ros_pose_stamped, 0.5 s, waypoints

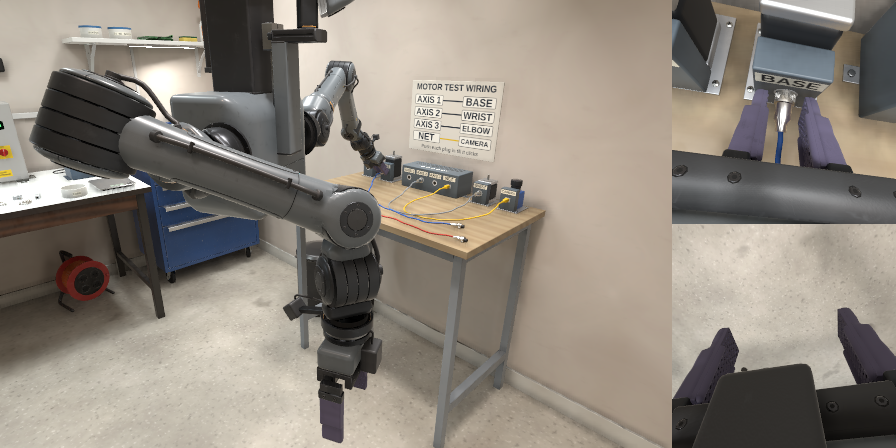R 402 -418 41, 0 0 -100, 0 -100 0, 94. L 82 930 54, 31 63 -71, 90 -44 1, 30. Base. Camera 560 -856 497, -34 87 -36, 93 37 0
right_pose: {position: {x: 0.4023, y: -0.4179, z: 0.0406}, orientation: {x: -1.000, y: 0.000, z: 0.000, w: 0.000}}
right_gripper: {position: 0.0940}
left_pose: {position: {x: 0.0818, y: 0.9297, z: 0.0536}, orientation: {x: -0.785, y: -0.491, z: -0.323, w: 0.198}}
left_gripper: {position: 0.0301}
base: {forward: 0.0000, left: 0.0000, turn_left: 0.000}

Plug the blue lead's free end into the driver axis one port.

right_pose: {position: {x: 0.4022, y: -0.4182, z: 0.0407}, orientation: {x: -1.000, y: 0.000, z: 0.000, w: 0.000}}
left_pose: {position: {x: 0.0860, y: 0.9027, z: 0.0800}, orientation: {x: -0.816, y: -0.436, z: -0.335, w: 0.178}}
base: {forward: -0.0001, left: -0.0003, turn_left: 0.000}
